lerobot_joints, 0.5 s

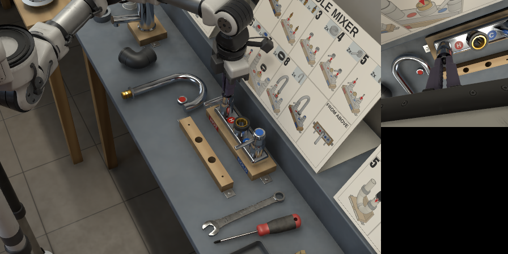R joints -40 94 81 105 84 98 119, 715 -105 129, 0 0 -100, -9 -100 0, 8. Torso joints 608. Base. Camera 214 -896 1108, 28 57 -77, 90 -45 0
{"j1.pos": -40.1, "j2.pos": 94.1, "j3.pos": 80.7, "j4.pos": 105.2, "j5.pos": 83.6, "j6.pos": 98.1, "j7.pos": 119.1, "grip.pos": 7, "t1.pos": 607.6, "forward.pos": 0.0, "left.pos": 0.0, "turn_left.pos": 0.0}

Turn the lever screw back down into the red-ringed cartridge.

{"j1.pos": -39.7, "j2.pos": 93.1, "j3.pos": 80.0, "j4.pos": 104.9, "j5.pos": 84.3, "j6.pos": 99.3, "j7.pos": 157.0, "grip.pos": 21, "t1.pos": 607.6, "forward.pos": 0.0, "left.pos": 0.0, "turn_left.pos": 0.0}
